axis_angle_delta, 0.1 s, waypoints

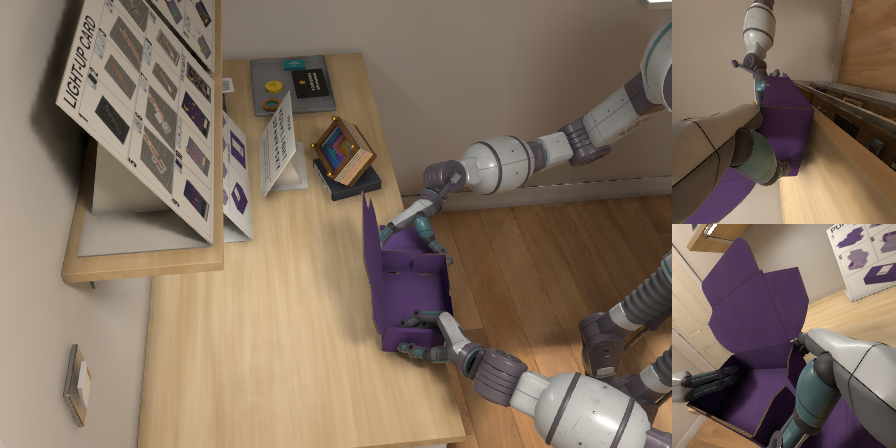R 638 -108 842, 2 88 -48, 100 -1 3, 119, tips 19 -33 140, 30 142 143, 6 146 145. L 686 109 842, 77 -30 -56, 26 95 -15, 6, tips 18 -52 152, 30 -78 154, 6 -78 155. Base. Camera 945 945 2063, -9 -70 -71, -99 12 1

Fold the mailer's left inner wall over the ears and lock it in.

right position: 0.0 0.0 0.0; rotation: -0.38 0.91 -0.16 0.1; thumb: 0.1 0.1 0.0; index: 0.0 0.0 0.0; middle: 0.0 0.0 0.0
left position: 0.0 0.0 -1.5; rotation: 0.05 -0.93 -0.35 0.4; gripper: 0.0; thumb: 0.0 -0.5 -0.1; index: 0.0 0.2 -0.1; middle: 0.0 0.3 -0.1
base: 0.0 0.0 0.0
